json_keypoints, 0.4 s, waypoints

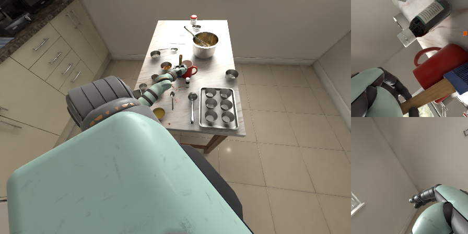R 496 53 1396, 50 83 -25, 85 -53 -8, 81, tips 13 -10 103, 18 89 104, 3 90 105. L 454 535 920, 59 79 -14, -81 59 -6, 5, tips 14 -26 90, 15 -51 92, 5 -37 54. Head 52 60. Camera 66 53 1416, 25 39 -89, 78 -62 -5
{"right": {"points": [436.0, -46.2, 1426.1, 453.1, 80.1, 1399.6, 538.1, 26.8, 1391.8], "thumb": [12.6, -10.3, 103.3], "index": [17.8, 89.0, 104.3], "middle": [3.4, 89.6, 105.3]}, "left": {"points": [382.8, 439.2, 937.2, 443.4, 542.1, 919.1, 463.9, 527.1, 920.6], "thumb": [14.1, -25.9, 90.5], "index": [15.0, -50.5, 91.5], "middle": [5.2, -37.3, 53.8]}, "head": [0.900, 1.052]}

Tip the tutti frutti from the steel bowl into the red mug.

{"right": {"points": [435.2, -45.4, 1426.0, 452.5, 80.9, 1399.8, 537.4, 27.5, 1391.9]}, "left": {"points": [332.8, 430.7, 936.4, 418.6, 513.4, 919.0, 431.3, 498.0, 920.2], "thumb": [15.1, -29.7, 89.3], "index": [15.9, -47.4, 90.4], "middle": [5.2, -37.3, 54.7]}, "head": [0.899, 1.050]}
